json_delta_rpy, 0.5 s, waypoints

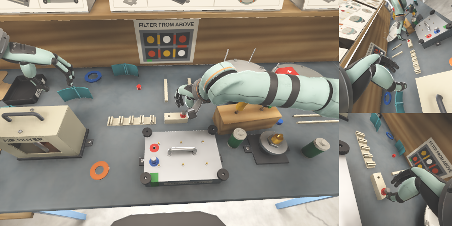R 474 -70 920, -1 0 -100, 87 50 -1, 26, tips 12 20 105, 20 58 105, 6 58 105. L 461 259 1051, 0 0 -100, -45 89 0, 40, tips 13 -13 104, 20 -65 105, 5 -66 106. Base. Head -3 46. Camera 145 -3 1347, 59 -3 -81, -5 -100 1

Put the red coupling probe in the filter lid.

{"right": {"position": {"x": -1.7, "y": 1.9, "z": -24.7}, "rotation": {"roll": -0.2, "pitch": -0.5, "yaw": 0.1}, "thumb": {"thumb_x": 0.2, "thumb_y": -0.2, "thumb_z": 0.0}, "index": {"index_x": 0.0, "index_y": 0.1, "index_z": 0.0}, "middle": {"middle_x": 0.0, "middle_y": 0.1, "middle_z": 0.0}}, "left": {"position": {"x": -0.1, "y": 0.2, "z": -0.1}, "grip": 0.49, "thumb": {"thumb_x": 0.1, "thumb_y": -0.2, "thumb_z": 0.0}, "index": {"index_x": -0.1, "index_y": -0.1, "index_z": -0.1}, "middle": {"middle_x": 0.0, "middle_y": -0.5, "middle_z": -0.8}}}
